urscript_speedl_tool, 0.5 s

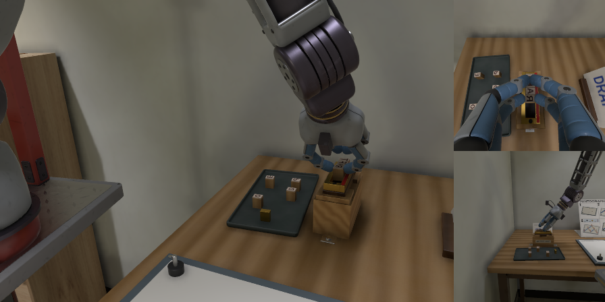R 181 249 605, 31 75 58, 90 -3 -44, 0, tips 18 -5 146, 18 8 146, -18 16 146, -18 -15 146. Base. Camera 1148, -2 35 94, 100 6 0

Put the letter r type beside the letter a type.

speedl(in_tool([0.007, 0.001, -0.008, 0.03, 0.00, 0.03]), a=5)
rq_move(190)
set_thumb([0.000, -0.038, 0.003])
set_index([0.000, 0.037, 0.003])
set_middle([0.000, 0.025, 0.005])
set_ring([0.000, -0.025, 0.005])
set_base([0.000, 0.000, 0.000])
